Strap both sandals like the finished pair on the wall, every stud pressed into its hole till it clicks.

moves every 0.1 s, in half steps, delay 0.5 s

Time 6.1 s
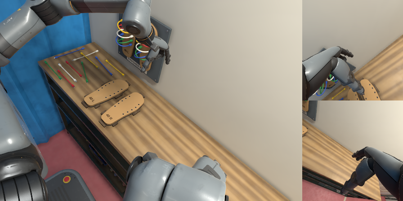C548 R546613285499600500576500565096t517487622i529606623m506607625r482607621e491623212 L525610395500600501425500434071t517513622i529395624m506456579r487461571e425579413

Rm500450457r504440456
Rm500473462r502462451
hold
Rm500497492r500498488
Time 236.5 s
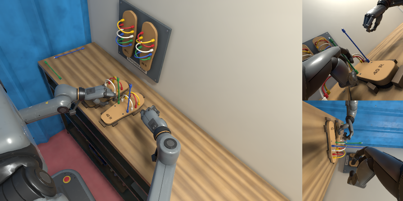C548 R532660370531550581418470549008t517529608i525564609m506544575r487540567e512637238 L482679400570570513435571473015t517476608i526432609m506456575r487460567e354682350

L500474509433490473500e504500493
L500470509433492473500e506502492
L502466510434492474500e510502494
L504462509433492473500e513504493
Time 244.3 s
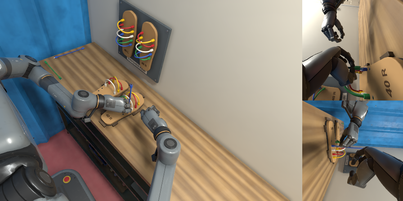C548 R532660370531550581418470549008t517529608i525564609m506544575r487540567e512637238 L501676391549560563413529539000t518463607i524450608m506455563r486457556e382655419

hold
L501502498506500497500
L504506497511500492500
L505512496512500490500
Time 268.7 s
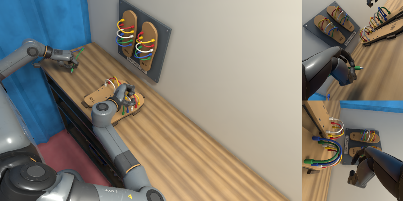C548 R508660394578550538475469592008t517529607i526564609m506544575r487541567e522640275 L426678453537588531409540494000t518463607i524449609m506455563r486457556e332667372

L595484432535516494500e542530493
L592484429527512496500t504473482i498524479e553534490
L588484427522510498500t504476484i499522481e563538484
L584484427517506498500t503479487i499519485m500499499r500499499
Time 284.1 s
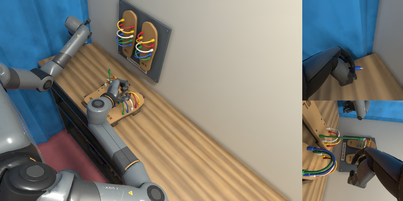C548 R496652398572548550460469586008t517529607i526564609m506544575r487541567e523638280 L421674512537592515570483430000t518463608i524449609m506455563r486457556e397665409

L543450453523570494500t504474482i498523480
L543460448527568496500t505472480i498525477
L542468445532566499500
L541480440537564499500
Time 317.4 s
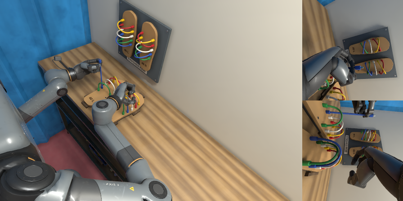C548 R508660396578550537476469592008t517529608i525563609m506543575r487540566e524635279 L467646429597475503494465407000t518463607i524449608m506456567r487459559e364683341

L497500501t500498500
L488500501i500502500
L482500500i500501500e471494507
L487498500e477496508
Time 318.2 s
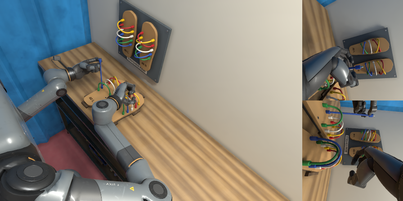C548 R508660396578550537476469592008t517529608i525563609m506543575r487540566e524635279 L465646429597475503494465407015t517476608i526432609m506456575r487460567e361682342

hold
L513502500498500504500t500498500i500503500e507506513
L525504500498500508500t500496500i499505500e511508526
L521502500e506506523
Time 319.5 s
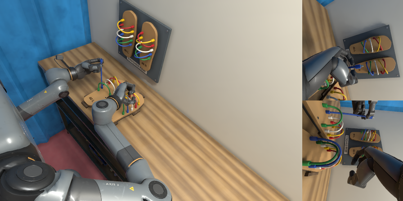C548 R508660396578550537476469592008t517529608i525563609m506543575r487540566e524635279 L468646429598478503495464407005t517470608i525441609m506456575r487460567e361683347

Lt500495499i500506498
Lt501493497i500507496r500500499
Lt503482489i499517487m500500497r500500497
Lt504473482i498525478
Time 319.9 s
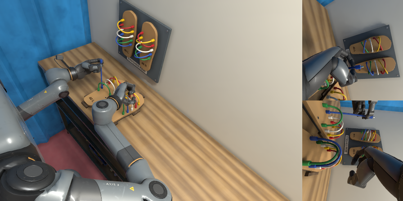C548 R508660396578550537476469592008t517529608i525563609m506543575r487540566e524635279 L468646429598478503495464407000t517467608i524447609m506456575r487460567e361683347

Lt505470479i498527475m500500497r500500497
Lt505471480i498526476m500500497r500500497
Li498526477m500500497r500500497
L501500498501502503500t505472481m500500497r500500497
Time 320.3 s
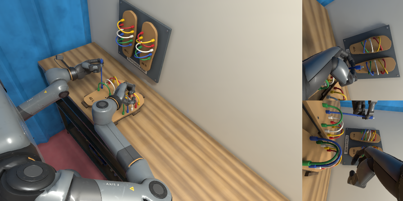C548 R508660396578550537476469592008t517529608i525563609m506543575r487540566e524635279 L468646429598478503495464407000t518466609i524448610m506456575r487460566e361683347

L502500488511502510500m500500497r500500497e484496514
L504500475522504518500m500500497e469494524
L505502469528504524500m500500497r500499498e457490538
L507504465531506528500m500500497r500499498e456486540
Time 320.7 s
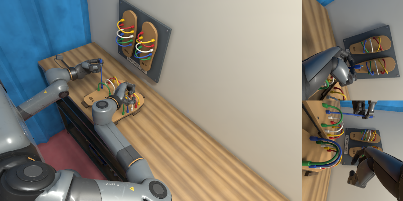C548 R508660396578550537476469592008t517529608i525563609m506543575r487540566e524635279 L468646429598478503495464407000t518465607i524448609m506456571r487460562e361683347

L506506463534508529500e464486533
L507508461536508530500m500499498r500499499e469488529
L507510461538508531500e472486532
L508512463540510530500r500499499e471484537
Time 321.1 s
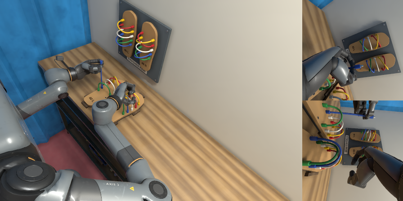C548 R508660396578550537476469592008t517529608i525563609m506543575r487540566e524635279 L469647425599488499496474404000t518465607i524448609m506456567r487460559e355682352

L507516465541512533500r500499499e472482544
L506520467543512534500e476482550
L507520470545512535500e479480557
L508522472545512535500e482476563
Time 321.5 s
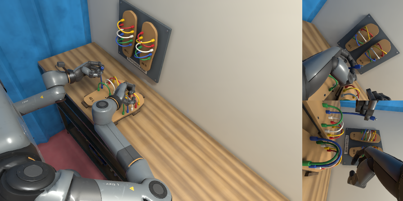C548 R508660396578550537476469592008t517529608i525563609m506543575r487540566e524635279 L471649417599512495495499400000t518465607i524448609m506456564r487459557e348679359

L508524477547514536500e485472567
L506526480548516534500
L506526485548516534500
L506526489548516534500
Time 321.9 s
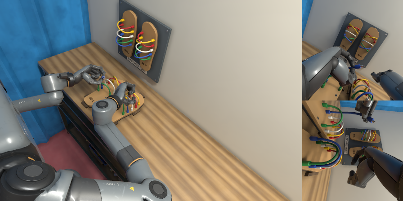C548 R508660396578550537476469592008t517529608i525563609m506543575r487540566e524635279 L472654409592538495483528406000t518464607i524448609m506455563r486457556e342675370

L506524497548516534500
L506524501548516534500
L505524503548518534500
L503522506547518531500
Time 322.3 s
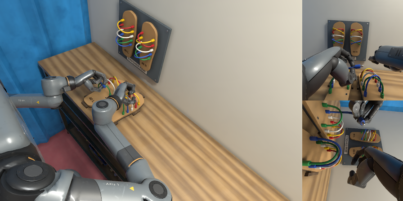C548 R508660396578550537476469592008t517529608i525563609m506543575r487540566e524635279 L473661405579562505463553423000t518464607i524448609m506455563r486457556e340669383

L504518509545518531500
L505516512545518531500
L505514516544518528500e516456551
L505512516541518526500e514456546
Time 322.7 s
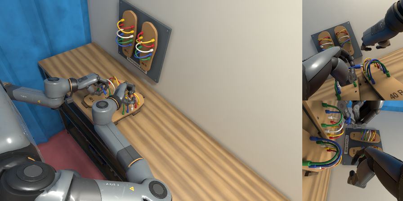C548 R508660396578550537476469592008t517529608i525563609m506543575r487540566e524635279 L474667405562575522440564451000t518464607i524448609m506455563r486457556e342662397

L505510516539518525500e513460539
L504510518538518522500e514462533
L502508517536518521500
L502506517534516520500
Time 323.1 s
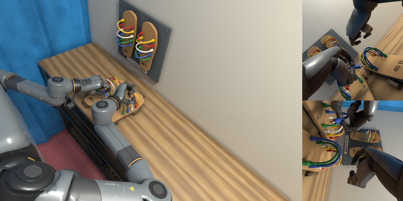C548 R508660396578550537476469592008t517529608i525563609m506543575r487540566e524635279 L474671408549577542421559483000t518464607i524448609m506455563r486457556e346653409

L503504515531514519500
L502502513527512514500
L500500509516508508500
hold
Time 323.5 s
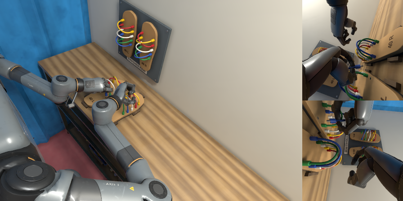C548 R508660396578550537476469592008t517529608i525563609m506543575r487540566e524635279 L475673412542569559411545511000t518464607i524448609m506455563r486457556e349645416

L500500500
hold
hold
hold
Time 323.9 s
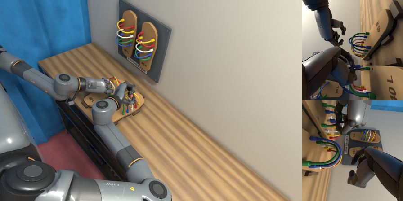C548 R508660396578550537476469592008t517529608i525563609m506543575r487540566e524635279 L476674416540560569408529528000t518464607i524448609m506455563r486457556e350641419

L498506499504500497500
L496512498510500494500
L495518497514500491500
L495524497514500491500
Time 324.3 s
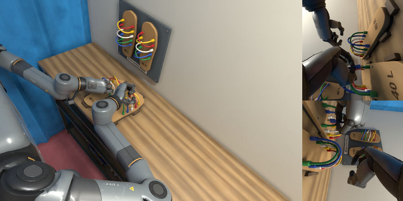C548 R508660396578550537476469592008t517529608i525563609m506543575r487540566e524635279 L476674416540560569409528529000t518464607i524448609m506455563r486457556e350641419

L496520498509500496500
L498514499
L500512500
L500510500
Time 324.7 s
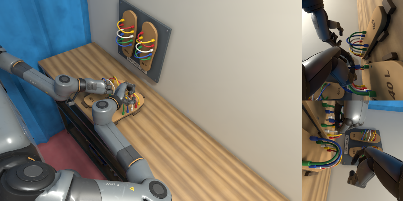C548 R508660396578550537476469592008t517529608i525563609m506543575r487540566e524635279 L475675416542555572409530530000t518464607i524448609m506455563r486457556e349644417

L500508500
L500508500
L500508500
L497510501500500500500
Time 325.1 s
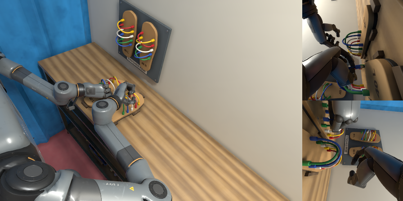C548 R508660396578550537476469592008t517529608i525563609m506543575r487540566e524635279 L475679415543550575410530532000t518464607i524448609m506455563r486457556e349647415

L498510499497500501500
L497510496495500504500
L497512496494500503500t504473482i498526478
L497512496494500503500
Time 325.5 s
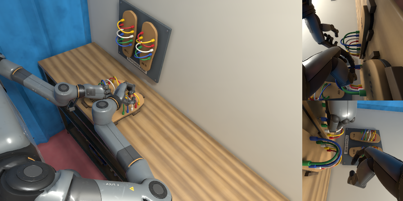C548 R508660396578550537476469592008t517529608i525563609m506543575r487540566e524635279 L475681415544550575410531532000t518464607i524448609m506455563r486457556e349648414

hold
hold
hold
L499512506
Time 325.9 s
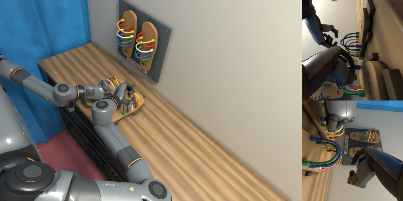C548 R508660396578550537476469592008t517529608i525563609m506543575r487540566e524635279 L474681414543552574410530531000t518464607i524448608m506455563r486457556e348648414

L498516508
L498518508
L500518504
L498516504
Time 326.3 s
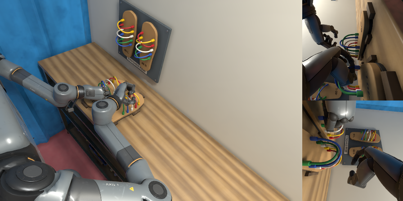C548 R508660396578550537476469592008t517529608i525563609m506543575r487540566e524635279 L474682413543554572410530531000t518464607i524448608m506455563r486457556e348648414

hold
hold
R507498490499492502500t500494500i501506500 L499508502t503476488i498524484m500500501r500500501
R513492475498482504500t500489501i501511500 L497502501t500493506i499505505m500501505r500501504
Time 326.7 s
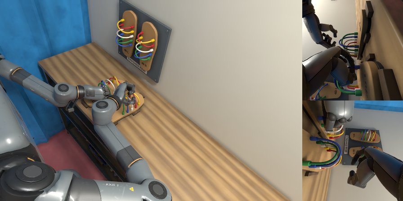C548 R508660396578550537476469592008t517529608i525563609m506543575r487540566e524635279 L474683414543554573410530531000t518464606i524448608m506455563r486457556e348648414

R515482451494474506500t500486502i501516503 L497502501t499520516i502478515m500501509r500503507
R510474430494468508500t499483510i501517511 Lt499531514i503463514m500499507r500501506
R500468423496466507500t500484514i501513515 Lt500535509i504461508m500500506r500500506
R490466425497470505500 Lt500519502i502480502m500500504r500500505
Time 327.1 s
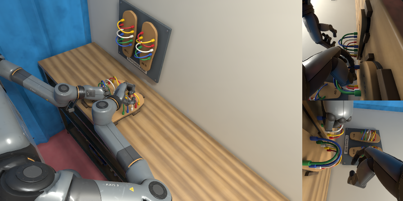C548 R509660395577550539474470592009t517528608i526565609m506543575r487540566e525634277 L474683414543554572410530531000t518464607i524448608m506455564r486457556e348648414

R486472441496480503500i500505505 L496500495t501514500i500495500m500501504
R487484464496488503500 L490500488t503511500m500500503e497496501
R494494486t500499501i500502500 L486494475e494496499
R499498497 L486482463496498498500t504506500i500501500m500499500r500500499e494502494
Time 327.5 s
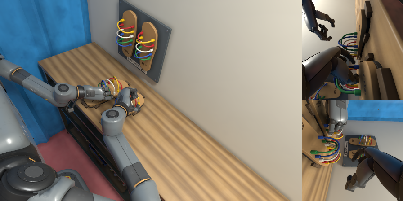C548 R510655382564555553455471584039t517509618i527586620m506543575r487540566e524620254 L474683414543554572410530531036t516488623i527414625m506456572r487459564e348648414

L506462458487496495500t504503500m500500499e510512498
L534440466476496490500t501497500e533522506
L562420481465496486500t499495500e555522516
L576408497455500483500e565510523
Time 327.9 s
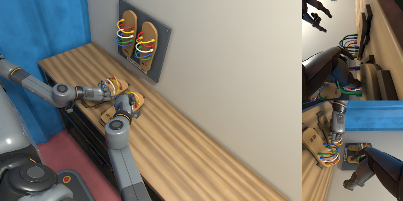C548 R508651373557557559447471580047t517503623i528591625m506543575r487540566e519612242 L472682411543554573410530531052t515501624i528409625m506456576r487460567e347647414

L562406515450510483500e537474529
R500500500 L535414532452518484500
L489440560465522486500
L446474580481520488500
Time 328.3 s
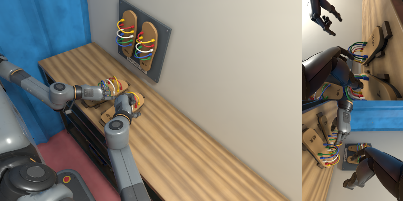C548 R507651373557557559447471580048t517503624i528590625m506543575r487540566e519612242 L479670404545563564411541522051t518500624i528410625m506456575r487460566e354651415

L417506585503514495500
L402528582520506501500
L395534574529502509500
L394528564536502512500
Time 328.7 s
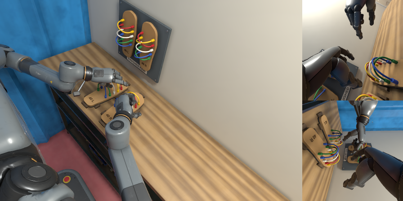C548 R508651373557558558447471580048t517503624i528590625m506543575r487540566e519611242 L487653410558574535419556515049t517498624i528410625m506456575r487460566e353640421

L402504541544506514500
L415480519551510515500
L440470498543510513500
L465472488532508508500
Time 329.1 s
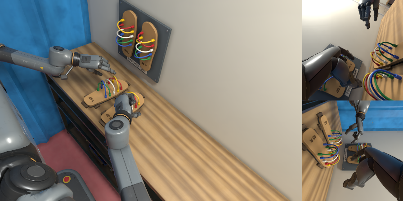C548 R508651373557557559447471580048t517503624i528590625m506543575r487540566e519611242 L467656428560571537420554526049t517498624i528410625m506456575r487460566e331629410

L485484494518504505500
hold
L499502502502500501500
hold
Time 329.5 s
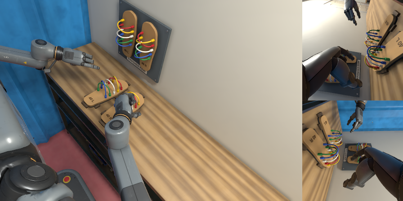C548 R508651373557557559447471580048t517503624i528590625m506543575r487540566e519612242 L449653433557561555418535546049t517498624i528410625m506456575r487460566e318618397

hold
hold
hold
hold
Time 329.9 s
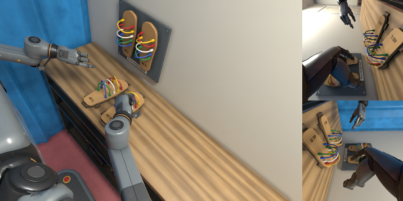C548 R508651373557558558447471580048t517503624i528590625m506543575r487540566e519611242 L447651432557558558419529551049t517498624i528410625m506456575r487460566e317615395

hold
hold
hold
hold
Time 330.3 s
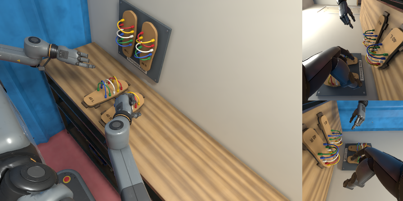C548 R508651373557557558447471580048t517503624i528590625m506543575r487540566e519611242 L447651432557558558419529551049t517498624i528410625m506456575r487460566e317615395

hold
hold
hold
hold
